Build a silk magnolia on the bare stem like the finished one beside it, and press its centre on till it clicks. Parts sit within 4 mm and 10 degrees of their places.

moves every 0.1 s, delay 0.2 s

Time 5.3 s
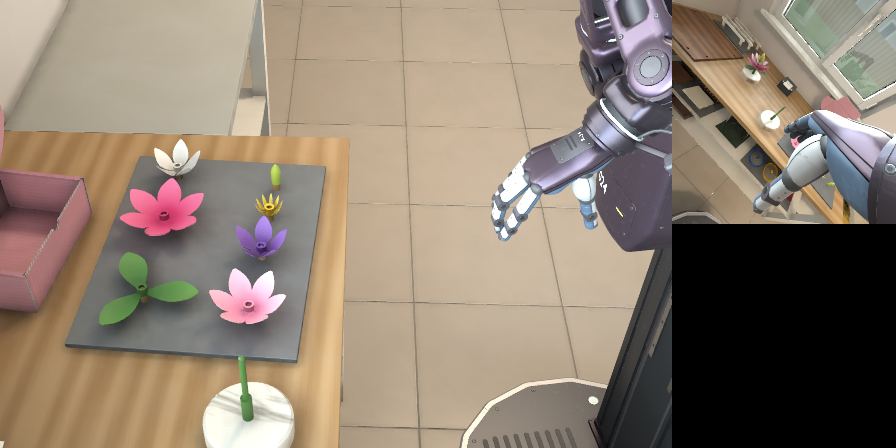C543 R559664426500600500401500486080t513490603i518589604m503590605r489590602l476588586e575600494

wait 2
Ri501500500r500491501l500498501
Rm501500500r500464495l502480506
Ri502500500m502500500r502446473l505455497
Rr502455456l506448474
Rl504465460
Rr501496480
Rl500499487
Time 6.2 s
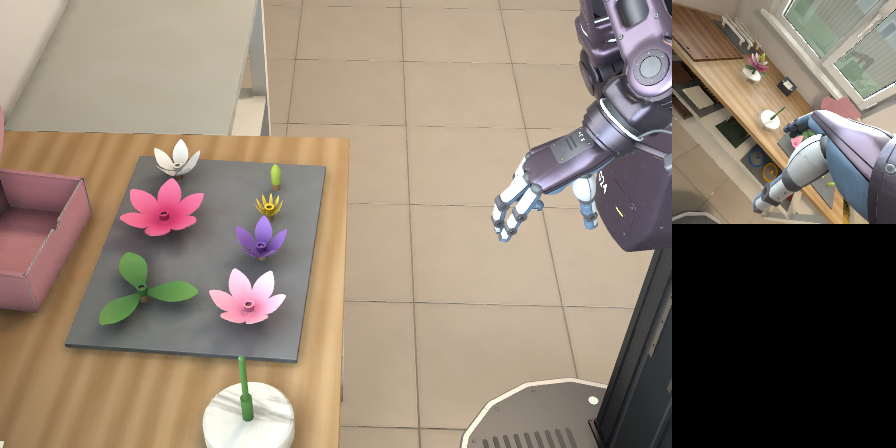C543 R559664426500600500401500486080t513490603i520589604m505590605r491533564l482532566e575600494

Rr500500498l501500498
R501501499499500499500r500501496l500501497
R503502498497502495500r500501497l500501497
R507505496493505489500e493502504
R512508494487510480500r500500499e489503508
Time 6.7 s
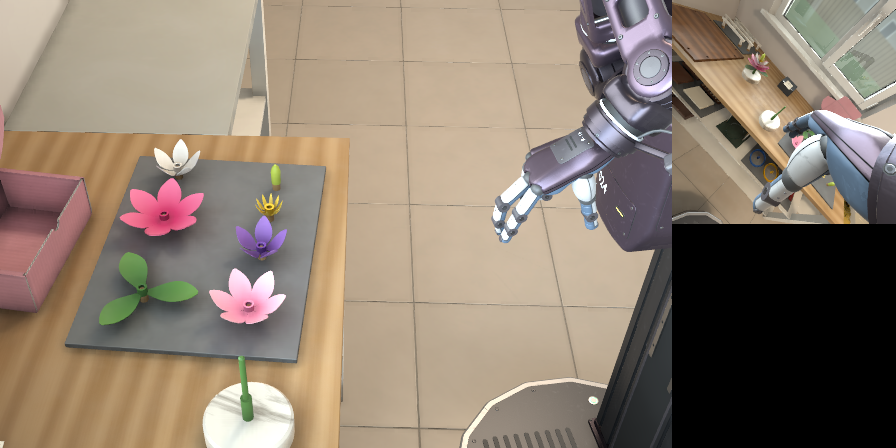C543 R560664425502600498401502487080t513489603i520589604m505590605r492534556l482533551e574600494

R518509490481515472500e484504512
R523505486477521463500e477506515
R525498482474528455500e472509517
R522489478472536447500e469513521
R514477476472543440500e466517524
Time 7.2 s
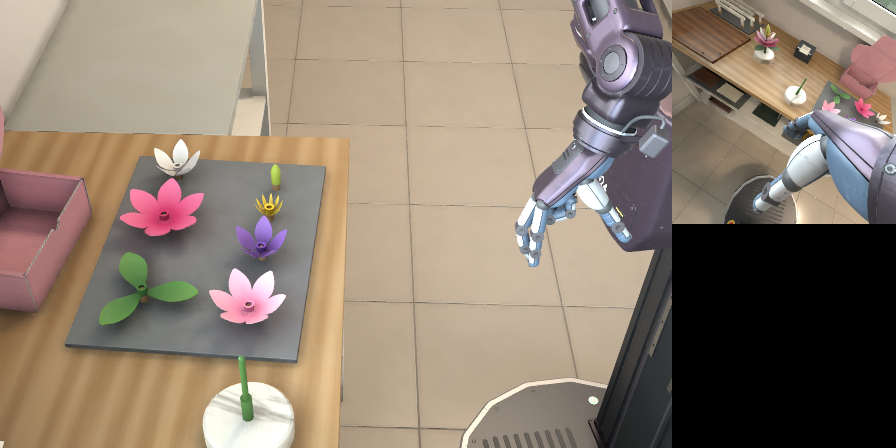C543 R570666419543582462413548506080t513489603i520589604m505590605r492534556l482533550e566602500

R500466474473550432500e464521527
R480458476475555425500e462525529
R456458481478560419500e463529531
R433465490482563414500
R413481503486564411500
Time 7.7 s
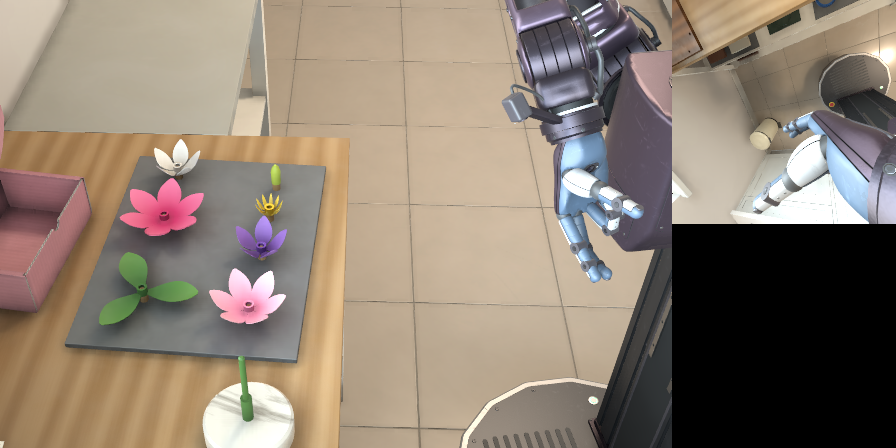C543 R563646405519494402530595499080t513489603i520589604m505590605r492534556l482533550e550612512

R399502517489565408500
R396527532491565409500
R403551546493563412500
R420569555495560418500e483540531
R439581562497558423500e486540529
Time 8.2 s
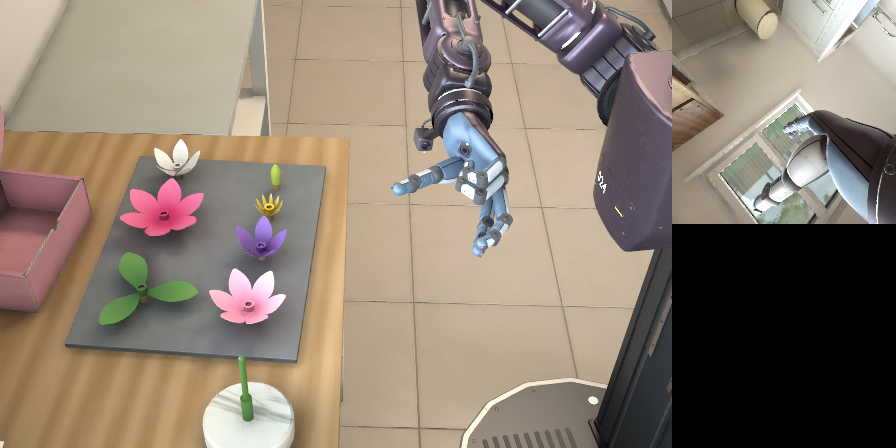C543 R514656419427532439562493422080t513489603i520589604m505590605r492534556l482533550e537629527

R461584563500555430500e490536526
R481580561502550438500e494531523
R497571556504544447500e497526520
R507561549505537456500e499522517
R511547539506529466500e500516513
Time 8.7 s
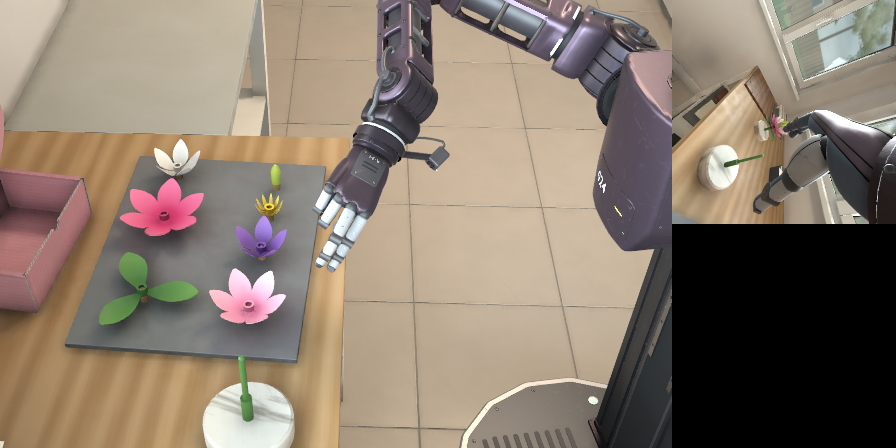C543 R501692447464593487468475408080t513489603i520589604m505590605r492534556l482533550e532646540

R511534528505521475500e500513509
R509519517504514485500e500508505
R506509507502507493500
R503502501501502498500
hold
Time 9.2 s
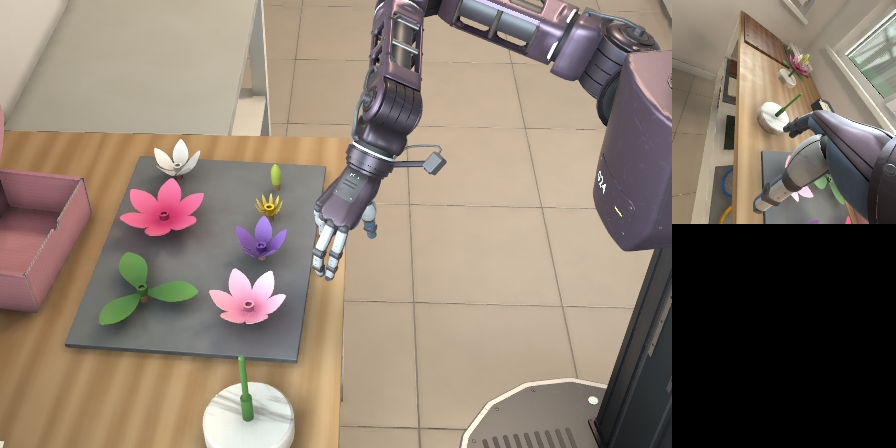C543 R506708460500600499435500424080t513489603i520589604m505590605r492534556l482533550e532652544

hold
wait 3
R501499498
hold
hold
R501499499
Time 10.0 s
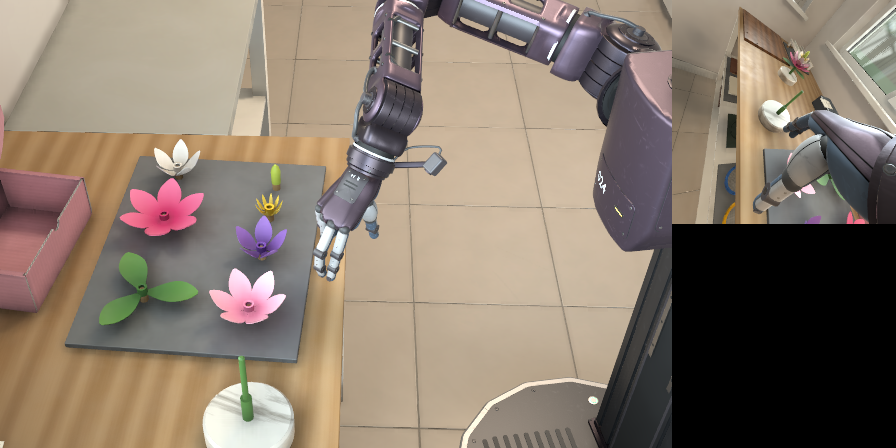C543 R506708460500600500435500424080t513489603i520589604m505590605r492534556l482533550e532652544

hold
R501499500t500503501i500496501m500496500
R497497502t500512501i500485501m500488500
R492493505m500488500
R483486511t500513500i500489500m500488500
R474480518t500511500i500490500m500488500
R463478524t500513500i500488500m500488500
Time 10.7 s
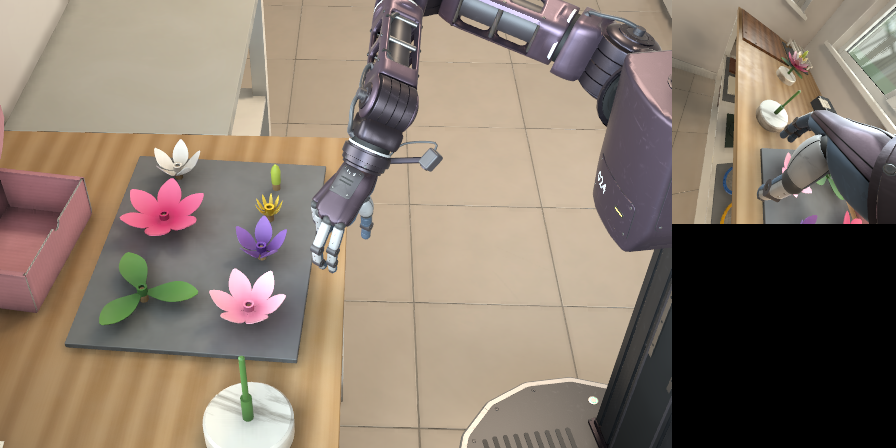C543 R502704463500600500435500424059t513503604i520574605m505576605r492534556l482533550e533651545

R456479529t500514500i500489500m500488500
R451485532t500512500i500490500m500488500
R449491533t500508500i500494500m500495500
R449499533t500503500m500495500e496510497
R450505533501500501500i500498499
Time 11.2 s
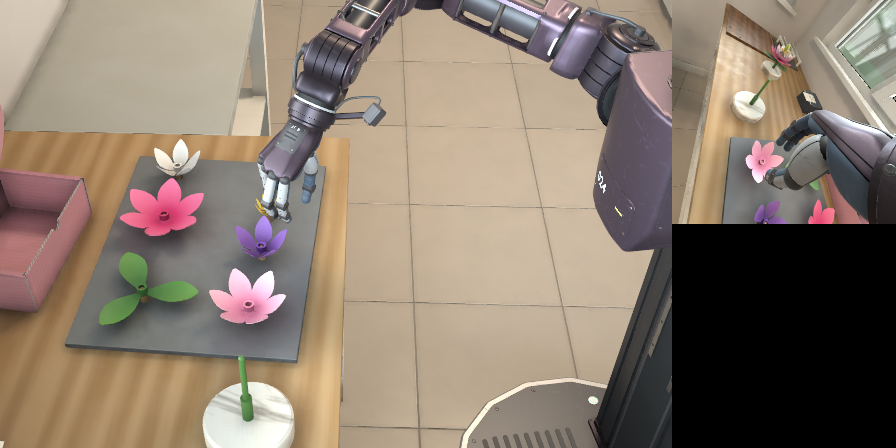C543 R482697476501600499435500424028t513519605i520559606m505560605r492534556l482533550e534652549

R453516532t501509498i500494499m500494499r500500499l500500499
R456526529t500503499i500498499m500499499r500500499l501500500
R462538525t499500500i500501500m500501500r500500501
R468545521t499496501m500502501r500500501l500500501
R478546515
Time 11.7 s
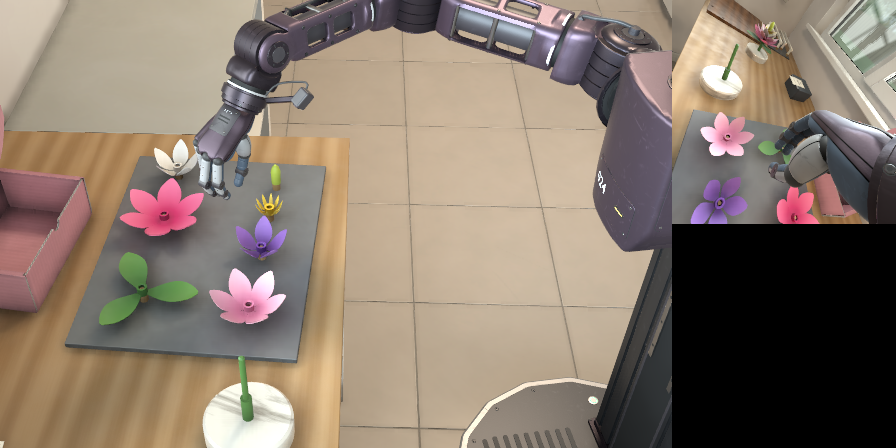C543 R460706491501600500435500424020t513524604i520555605m505557605r492534555l482533550e530662544

R487541509t500499500
R494531504
R498521501
R500511499
hold
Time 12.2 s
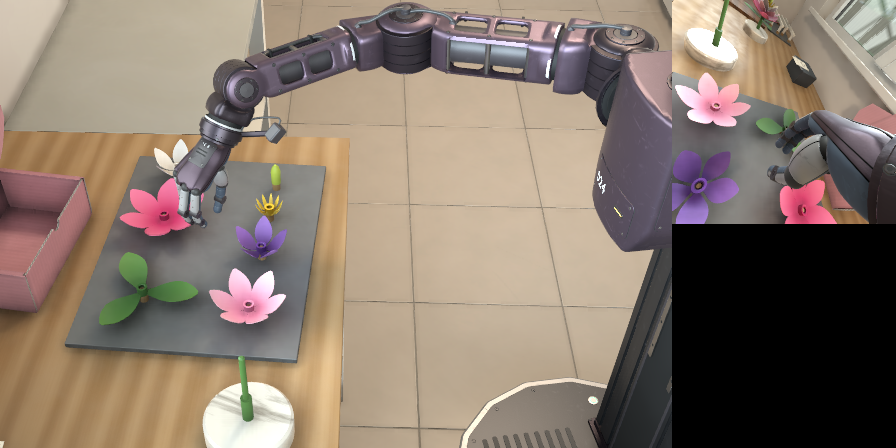C543 R453724496500600500435500424024t512521604i520557605m505558606r492534556l482533550e528673538

R501500499
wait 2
B503500501
B513500507
B528501515
B542502522
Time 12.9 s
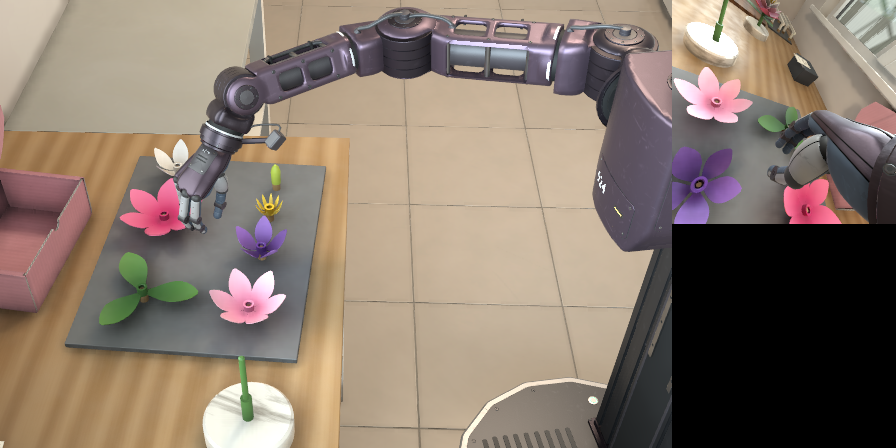C543 R452725495500600500435500424024t512521604i520557605m505558606r492534556l482533550e526674537

B547502524
B544501523
B533501518
B517501509
hold
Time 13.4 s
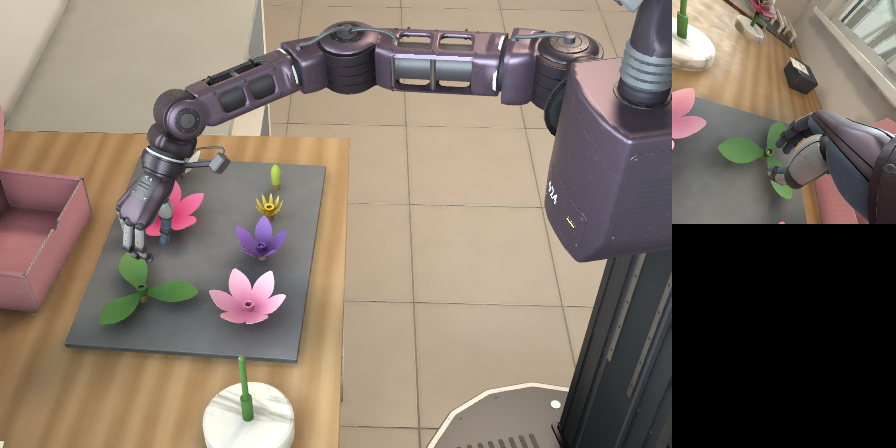C543 R430726478500600500441500419024t512521604i520557605m505558606r492534556l482533550e501674525

hold
hold
hold
hold
hold
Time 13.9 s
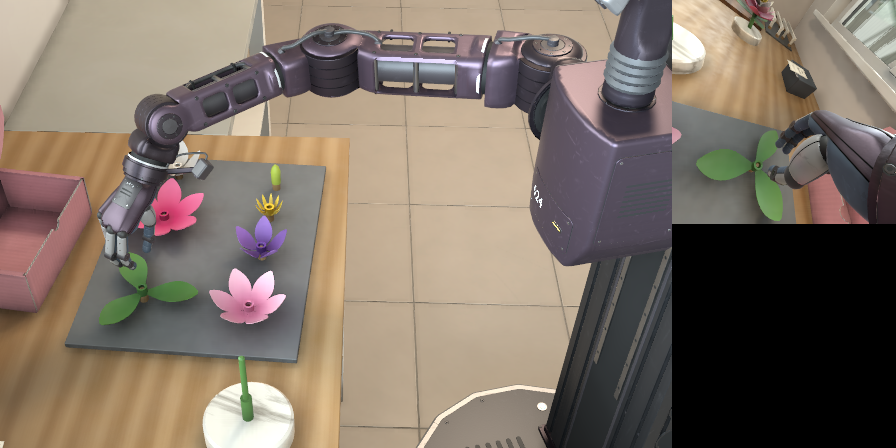C543 R429725476500600500442500419024t512521604i520557605m505558606r492534556l482533550e500674525

hold
hold
hold
R501505499
R501512498
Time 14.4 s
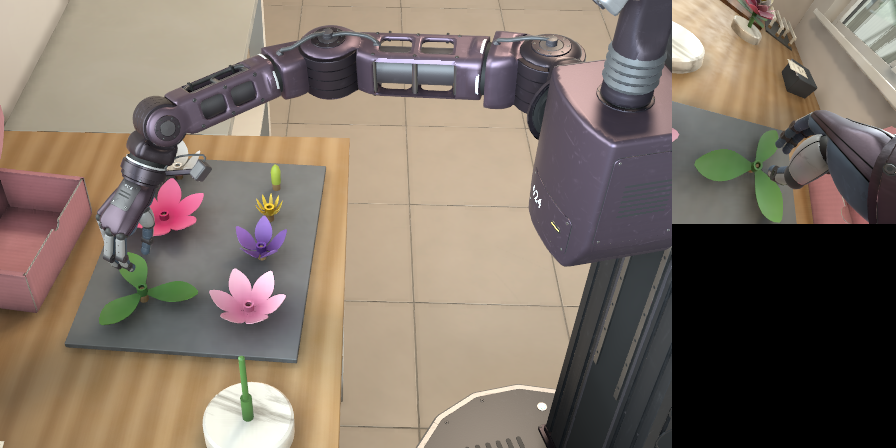C543 R428725476500600500442500419024t512521604i520557605m505558606r492534556l482533550e500674525

R501522498
R500527498
R501528499
R501524499
R501517499
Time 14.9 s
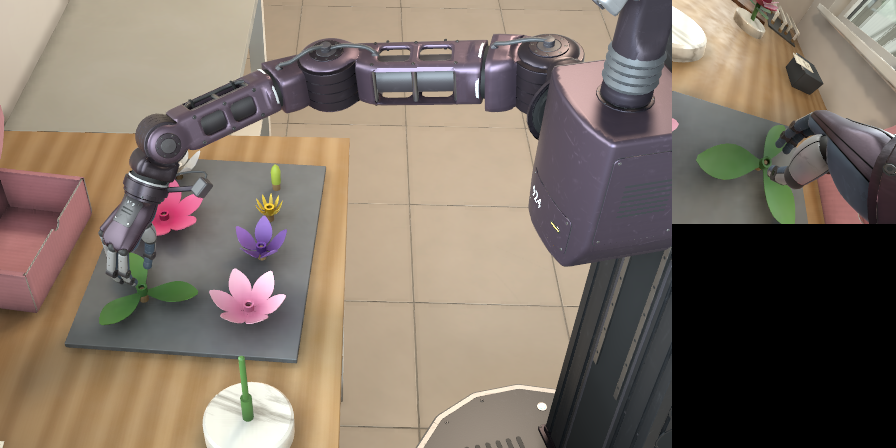C543 R428735475500600500442500419024t512521604i520557605m505558606r492534556l482533550e500680522

R501511499
hold
hold
hold
hold
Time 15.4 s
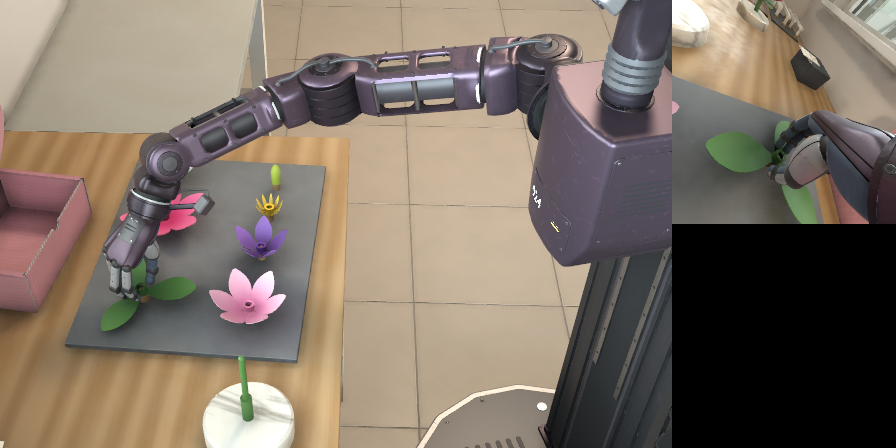C543 R428740475500600500442500418024t512521604i520557605m505558606r492534556l482533550e500683520

Rt500504500i500497500m500494499
hold
Rt500504500i500496500
Rt500504500i500496500m500495500
hold
Rt500503500i500496500m500496500
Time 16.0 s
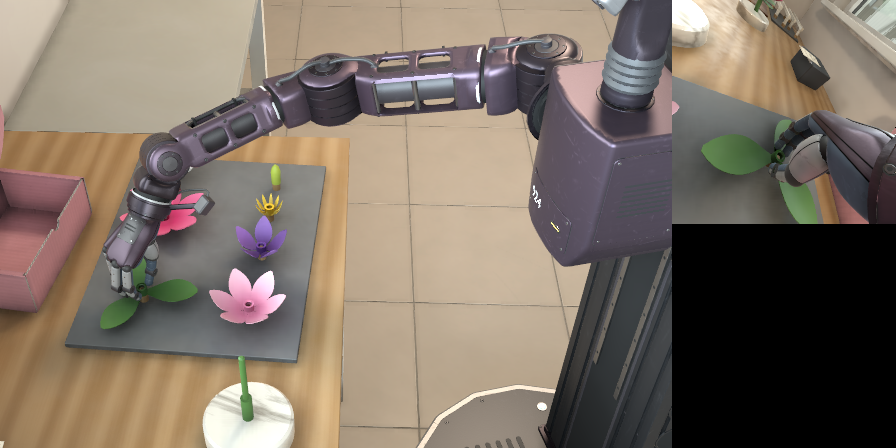C543 R428740475500600500442500418015t512525604i520554605m505552605r492534556l482533550e500683520

R501500500t500499500i500496500m500501500
Ri500496500m500501500
Rt500503499i500500499m500498499r500500499
Rt501509498i499498499m500495499r500500498l501500498
Rt501513496i499496498m500493497r500500497
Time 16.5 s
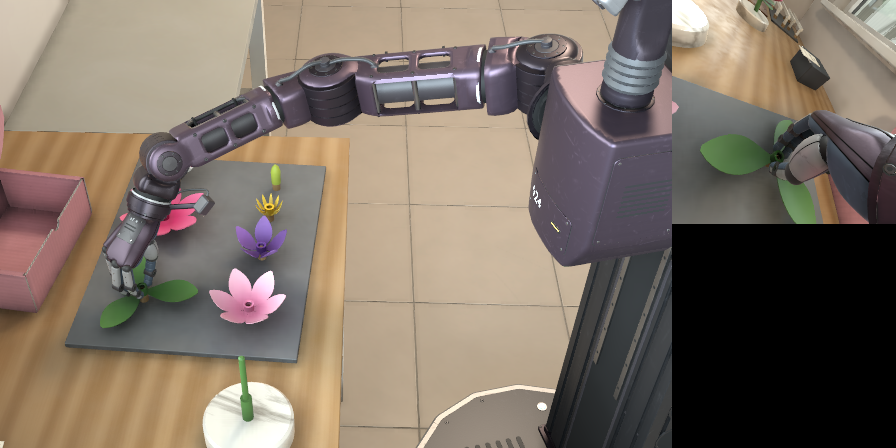C543 R428740475500600500442500418012t512526604i520550605m505550605r492534556l482533550e500683520

Rt501508498i499496499m500496499
R501497499m500496498r500500498l501500498
R501491499r500500498
R501480498t500507498i499495498r500500498l500500498
R503468497500501500500i499496499m500497499r500500498l500500498
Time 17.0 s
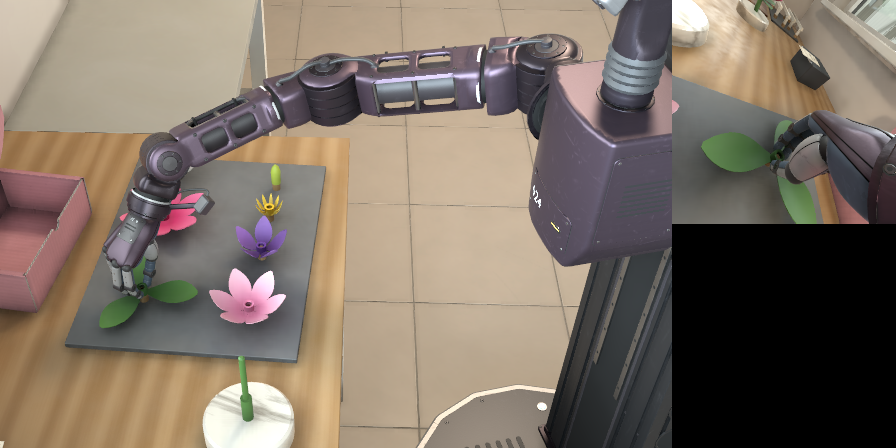C543 R428740475500600500442500418009t513528604i520551605m505548605r492534553l483533548e500683521

R506457493500502500500t500507498r500500498l500500498e499472512
R510450489500503500500r500500498
R514446482500503500500m499496498r500500498l500501498
R518446477500504500500t501508498i499495498r500501498
R522450473500504500500t501510497i499494498m499495498
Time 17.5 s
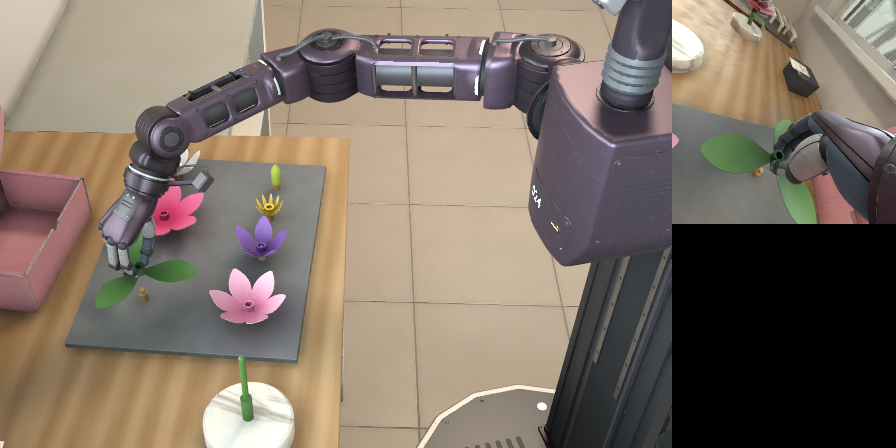C543 R431720471500600500439500420009t512528604i520551605m506549605r492533550l482533545e500670526

R525453469500505500500l500501499e503467500
R528460465500506500500t501511497r499501499e503467495
R531469460500507500500e502470489
R535479456500507500500l500501499e502476486
R537489453500507500500e501480480
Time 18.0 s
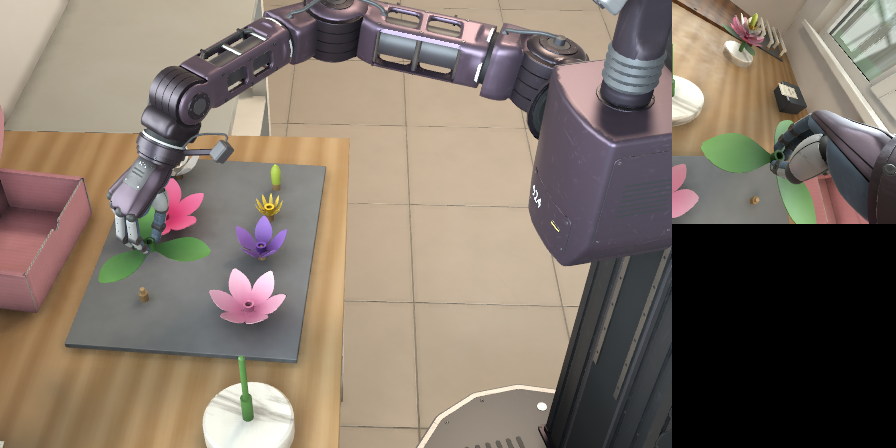C543 R441701459499600500433500425008t512528604i520551605m505548605r492535548l482535543e501655525

R537496453500508499500e500483474
R537501453499508499500t500510497r500501499e500486471
R537505453499508500500
R536509454499507500500
R533511458500507500500
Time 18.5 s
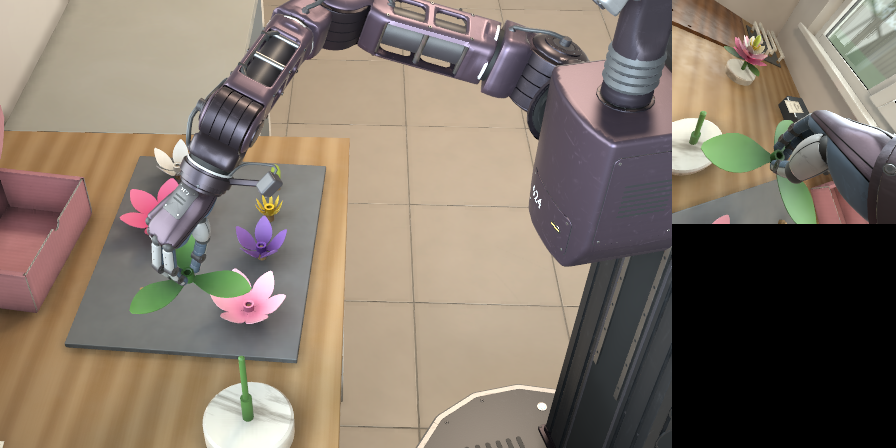C543 R460698434500600500424500435008t512529604i520551605m505548605r491536547l482535543e501647513

R528512465500506500500
R522511473500505500500
R515509482
R510505489500502500500
R505502495
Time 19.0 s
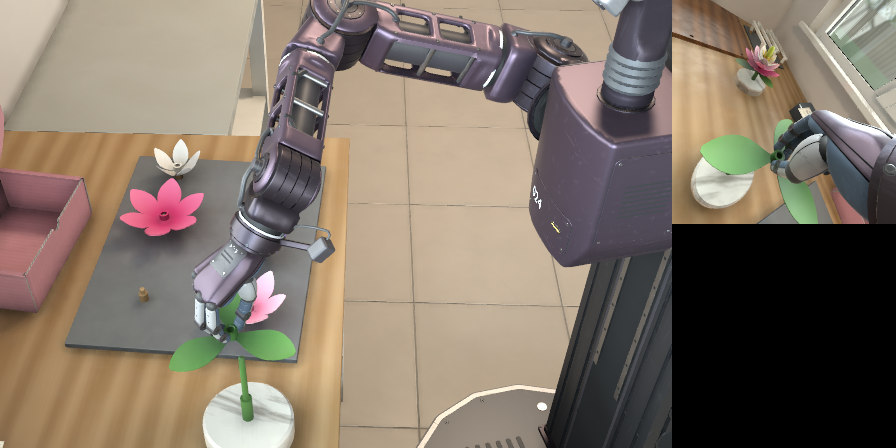C543 R471703420499600500419500442008t512529604i520551605m505548605r491536547l482535543e501647499

hold
hold
hold
R501502500498500502500e500498502
R501504501496500503500
R501506502495500504500
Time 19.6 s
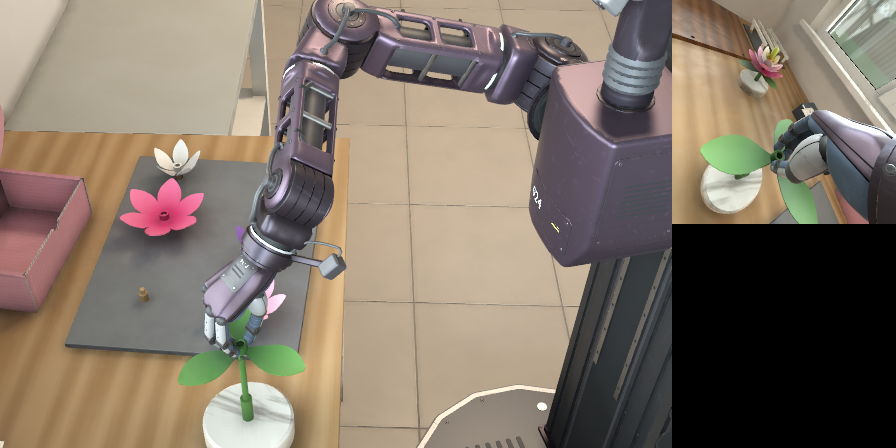C543 R472704418499600499418499443008t512529604i520551605m505548605r491536547l482535542e502647498

R501506502495500504500
R501506500
R502506499
R501506499
R502505500
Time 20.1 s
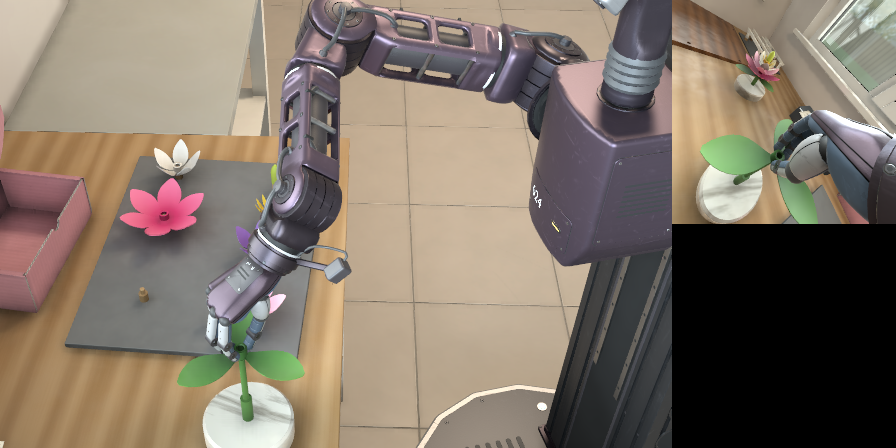C543 R472707418494600493418491443008t512529604i520551605m505548605r491536547l482535542e501649500

R501503500
hold
hold
hold
R501504500t501509497i500496499
R501510500t501507498m500497499
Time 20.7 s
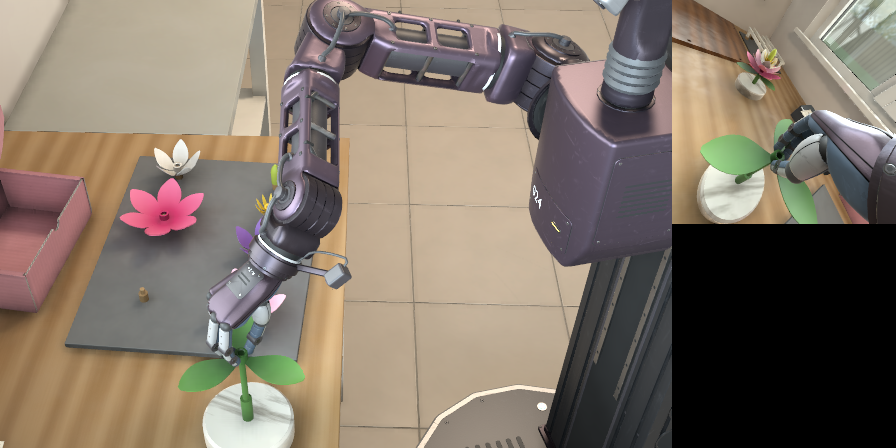C543 R472708418494600493418491443008t512529604i520551605m505548605r491536547l482535542e500650500

R501518500t500506498i500497499
R502524499t500505499i499497499m501498499r500500501l500499501e498512496
R502529499t500504499i499498499
R501530499r500500502l501499502
R501528500500501500500t500503499m500498499
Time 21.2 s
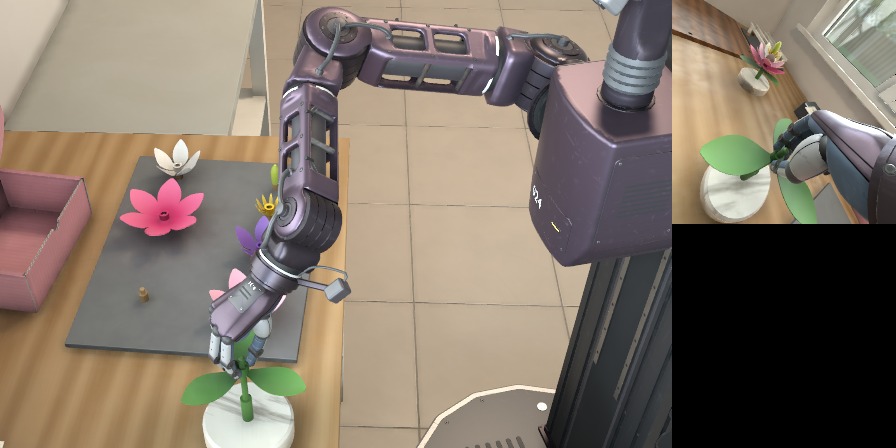C543 R472719418494600494418491443009t512528604i520552605m506548605r491536548l481535543e500655499

R501523500i500497499r500499502l501500502
R502516500
R502510500t501503499
R502505500
R502505500
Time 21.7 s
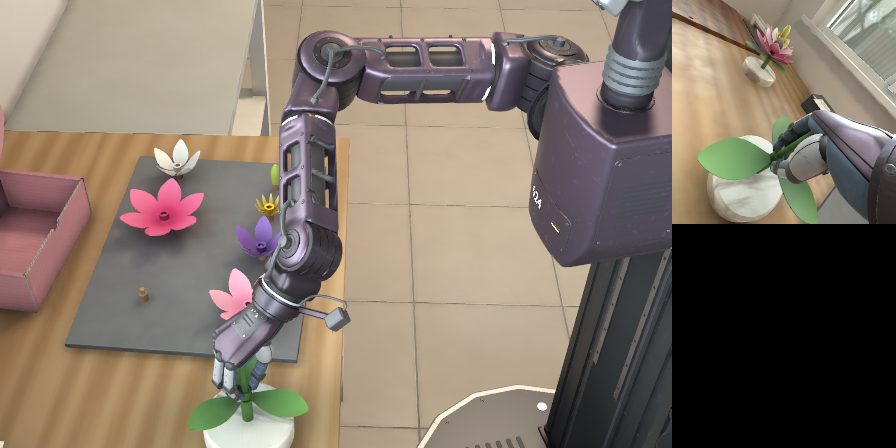C543 R472727418494600493418491444009t512528604i520551605m505548605r492535550l482534545e499661498

hold
hold
hold
R502503500t500502500i500499500m500499500
Rt500501500i500499500m500499500
R502502500t500498500i500502500m500502500
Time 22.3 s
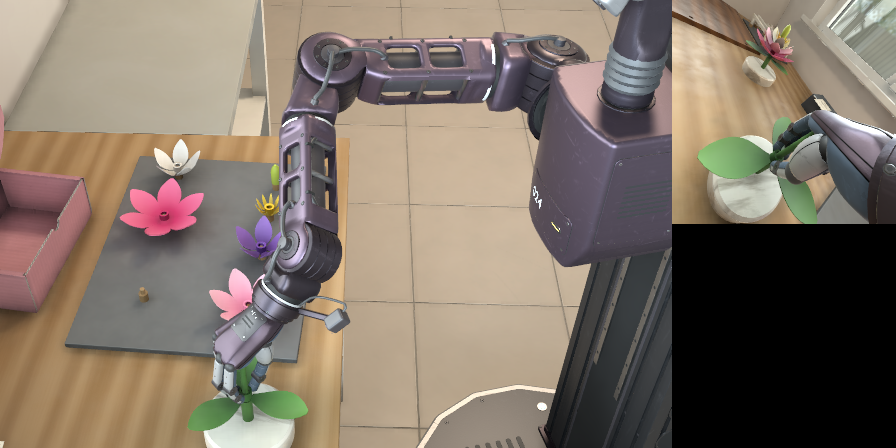C543 R472727418494600493417492444010t512527604i521551605m505548605r492535550l482534545e499662498

Rt500496500i500504500m500504500
R502501500
R502500500t500498500i500501500m500504500
R502495500i499500500m500504500r500500502l500500501
R502488500i499500500l500500502e501490501
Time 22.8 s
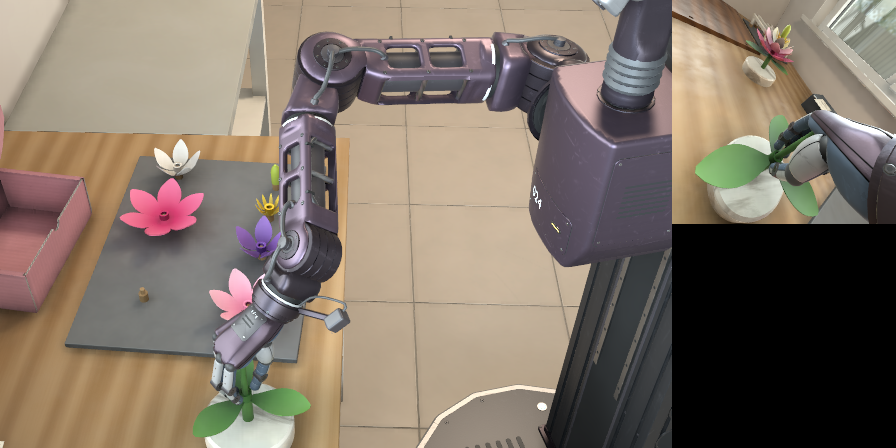C543 R472727418494600493417492444017t512523604i521555605m506552605r492535550l482534545e499662498

R501472500t501500500l500500502e503478502
R501457500r500500502
R500444502i500501500l500500501
R498441507r500500502l500500501
R491451523501501500500e506472525
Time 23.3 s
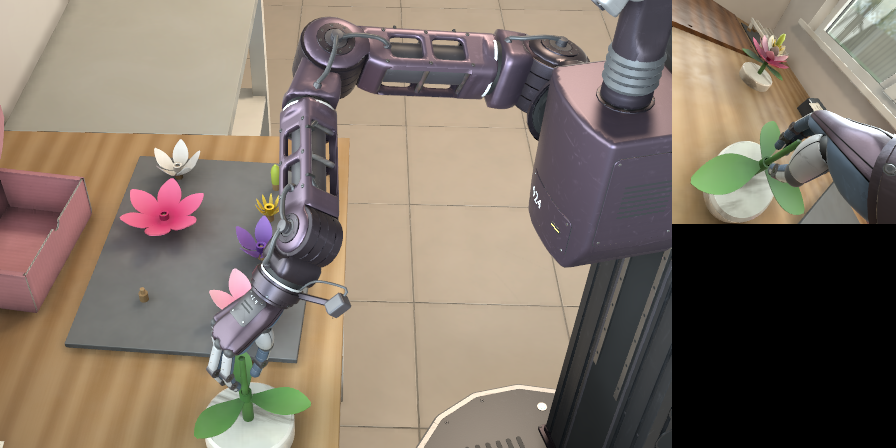C543 R472715418494600493417491444019t513524604i520555605m506555605r492535552l482534547e500652500

R484467540501502499500r500500502e505480537
R478482553501503499500l500499501e504490546
R476492558501503499500e504499549
R476497559501503499500r500499501e506503548
R476499558501503499500e508504545
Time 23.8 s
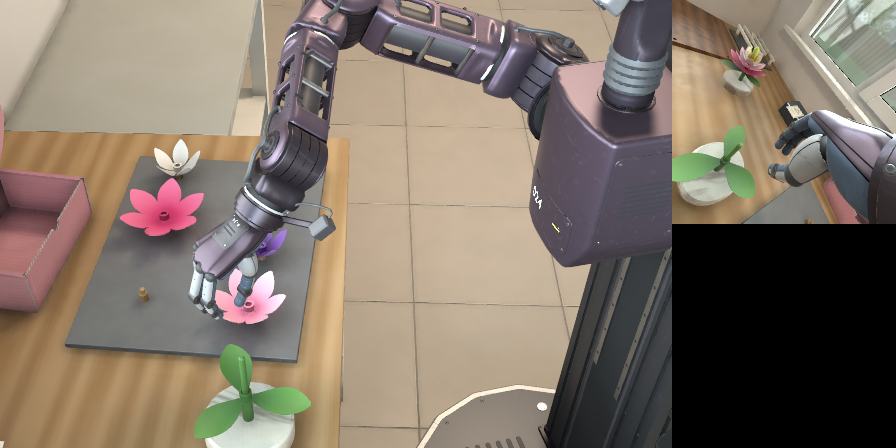C543 R464698437495600495416493447019t513524604i520555605m506555605r492535555l482534549e502644517

R476499558501503499500l501500501e509507543
R476499558502503499500e510507539
R476500558502503499500e511508536
R476500558502502499500e512508533
R476502558501502499500e511511530
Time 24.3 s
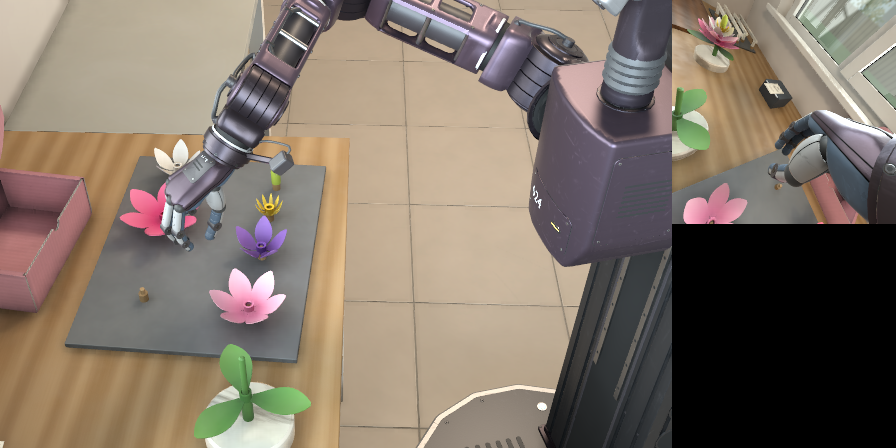C543 R454697463496600496413495450019t513524604i520555605m506555605r492534556l482533550e507647537

R476506558501503499500e511512527
R476512557501503499500e509515523
R477517555502503499500e507515518
R478524553502503500500e505518515
R480530550502503500500e504519512
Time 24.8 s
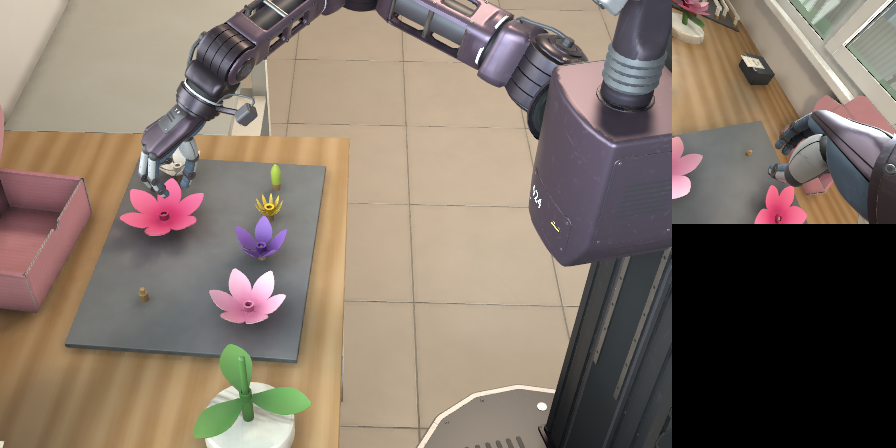C543 R441702493499600498411498454019t513524604i520555605m506555605r492534556l482533550e512653550

R482537545501502500500
R484541540501502499500
R488542529
R492538519
R496530510
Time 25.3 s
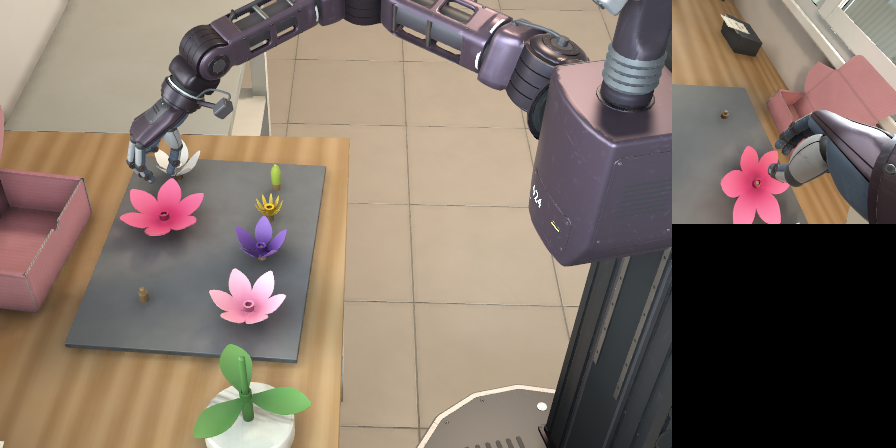C543 R432719514500600500410500457019t513524604i520555605m506555605r492534556l482533550e512663553

R499520504501501501500
R501510500
hold
hold
hold
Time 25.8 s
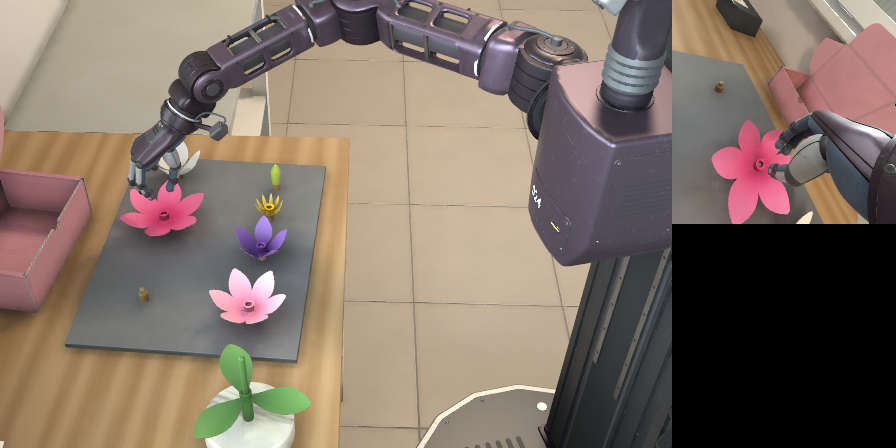C543 R431728517499600501409500458019t513524604i520555605m506555605r492534556l482533550e511668552

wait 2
R501492499t500498500i500502500m500502500
R501484499
R502471497t500498500e502485502
R504462493500499500500e503481502
R508455482500497500500e503479501
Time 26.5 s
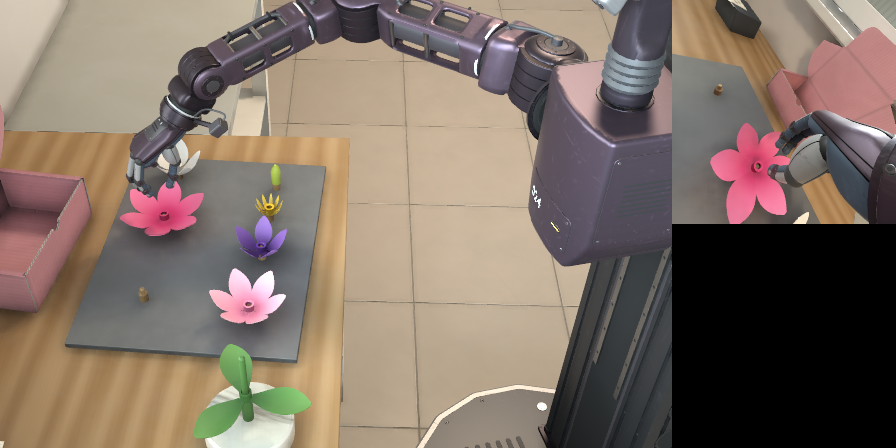C543 R431721516499600500409499458023t513522604i520557605m506557605r492534556l482533550e512666553

R513455471500496500500e503477499
R518459460500495500500
R521466454500495499500
R522473450500494499500
R523479447500494499500
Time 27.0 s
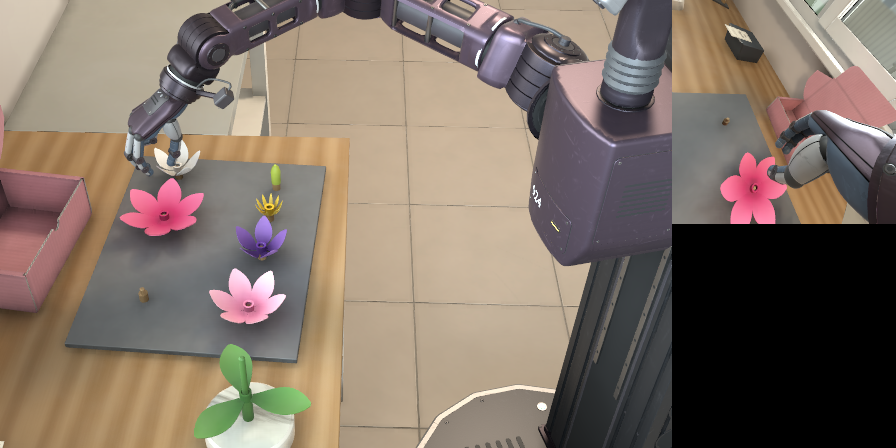C543 R437704502499600500412499452023t513521604i520557605m506557605r492534556l482533550e512655551

R524484445500493500500
R524489445500494500500e493485480
R524493445499494500500
R524496444499494500500
R525498443500493500500
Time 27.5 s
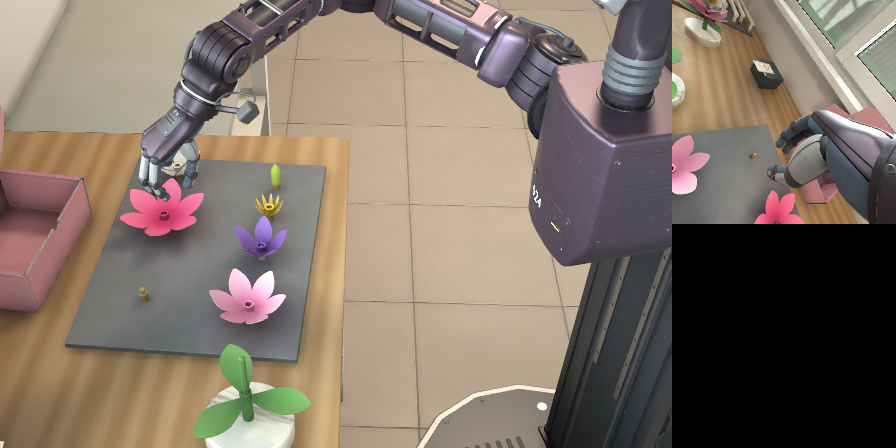C543 R447697477500600500417500444023t513521604i520557605m506557605r492534556l482533550e509648542

R525500444500493500500e490491468
R525501444500493500500
R525503444499494500500
R525505444499494500500
R524508444500494500500
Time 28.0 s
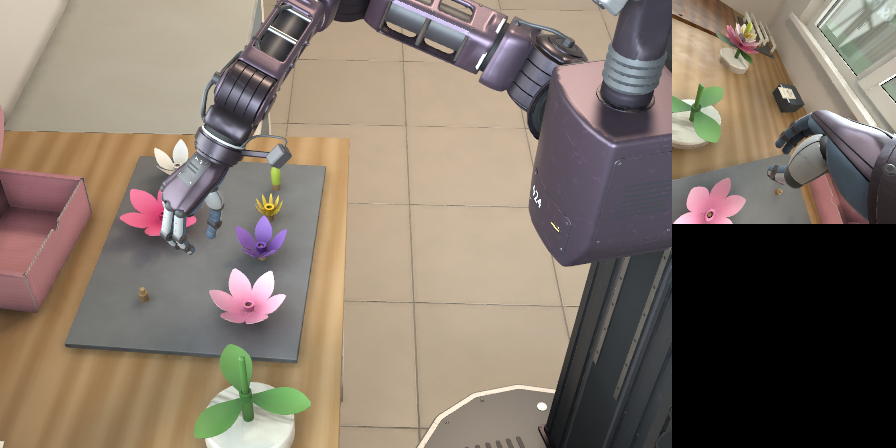C543 R460697448500600500424500435023t513521604i520557605m506557605r492534556l482533550e504645527

R523511446500493500500e494501457
R522512448500494500500e496502458
R520512455499495500500e498503463
R517511463499496500500
R513509474500497500500
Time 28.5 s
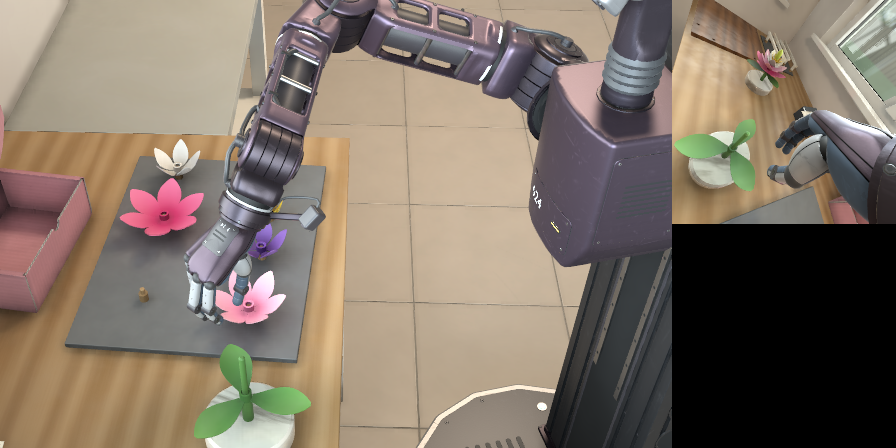C543 R469702426500600500430500428023t513521604i520557605m506557605r492534556l482533550e501646507

R509505483500498500500
R505502491
hold
hold
hold
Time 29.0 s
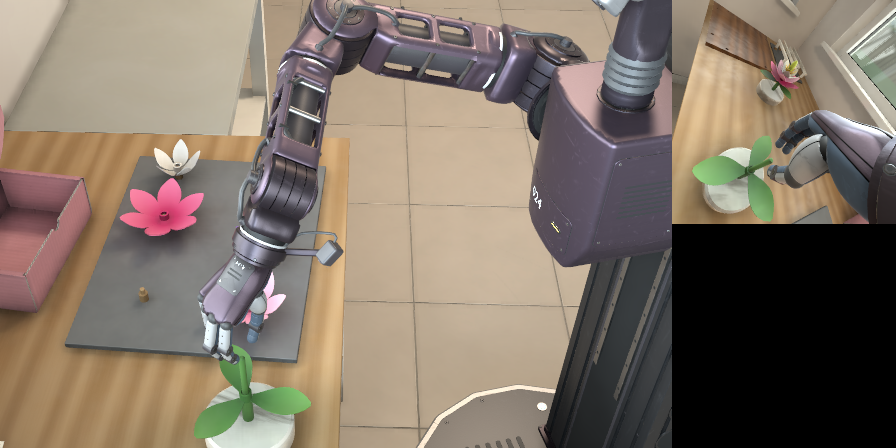C543 R473705418500600500433500426023t513521604i520557605m506557605r492534556l482533550e501648500

hold
R500503500
R500506500500499501500
R500513500
R501519499
R501526499
R501530499
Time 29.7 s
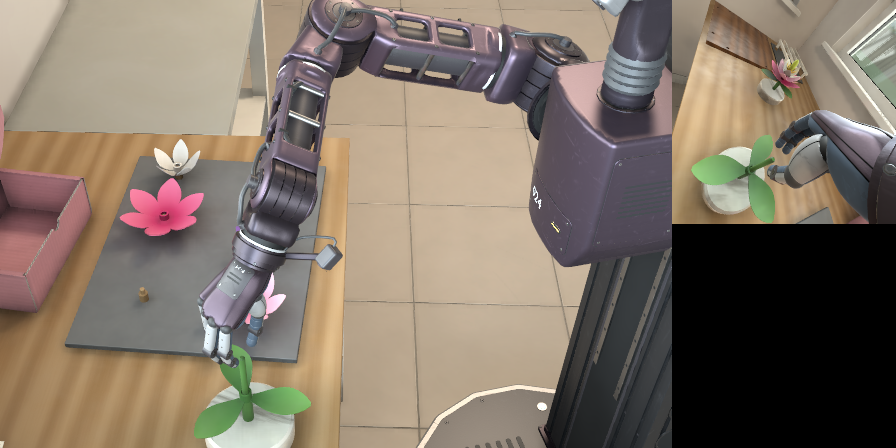C543 R472709418500600500433499425023t513521604i520557605m506557605r492534556l482533550e500650500

R501530500
R501529500e498513496
R501525500e498513495
R501520499e499510496
R501514500
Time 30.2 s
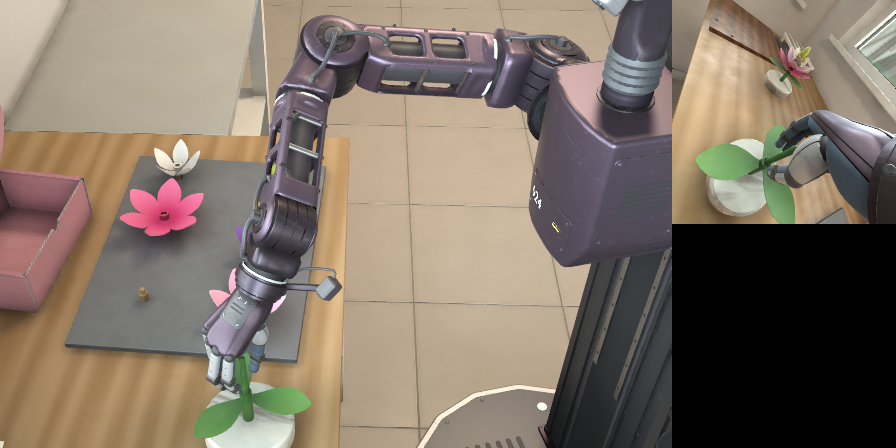C543 R472723418500600500433499425023t513521604i520557605m506557605r492534556l482533550e499657499

R501509500
hold
hold
hold
hold
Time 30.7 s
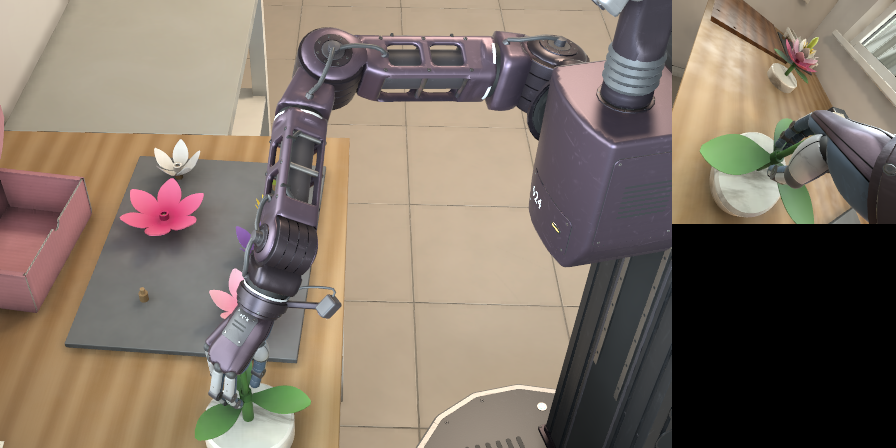C543 R472727418499600500433499425023t513521604i520557605m506557605r492534556l482533550e499660498

Rt500505500i500496500m500495500
hold
Rt500505500m500495500
Rt500504500i500496500m500495500
Rt500504500i500496500m500495500
R501500499t500504500m500495500
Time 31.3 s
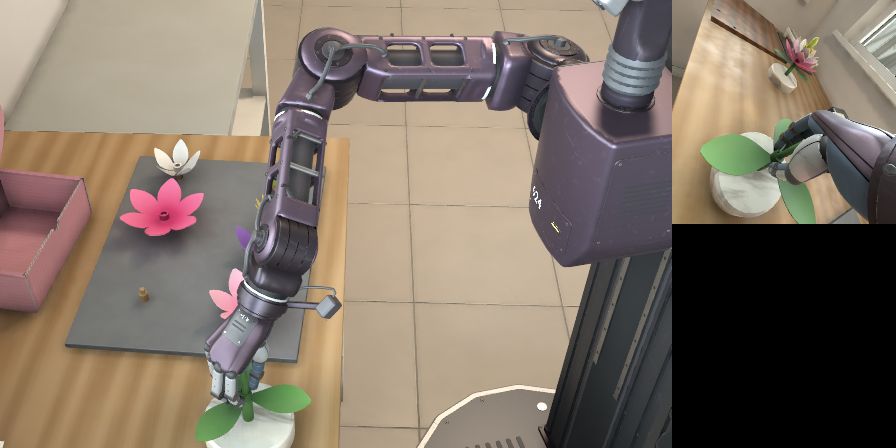C543 R472727418500600500433499425014t513526604i520553605m506552605r492534556l482533550e499660498

Rt500501500i500501500m500499500
Rt500506498i500499499m500498499r500500499l500500499
Rt501507497i500498499r500500497l500500498
R502498500t501508498i499496500m500497499
R501496500500501500500i499497500l500500498
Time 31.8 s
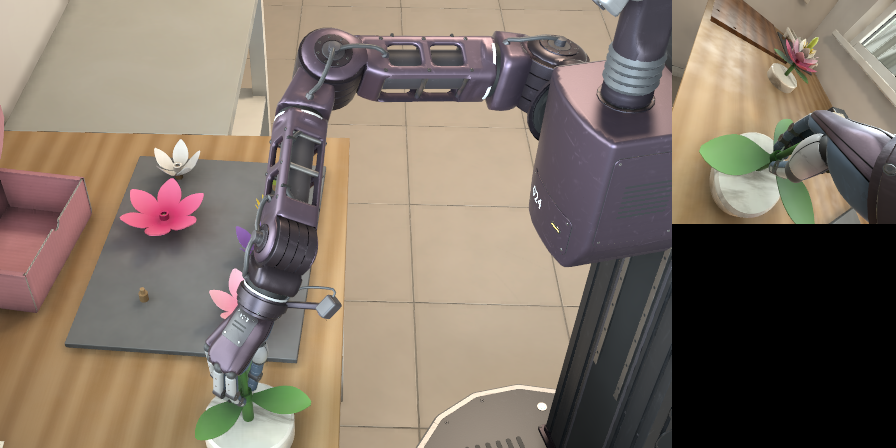C543 R472727418499600500433499425010t513528604i520552605m506549605r492534555l482533549e499660498

R501495499500506500500r500500498l500500498
R501496499500511500500m499496498r500500498
R502497499500514500500
R501499499500514500500i500496499r500501498l500501498
R501502499501510500500
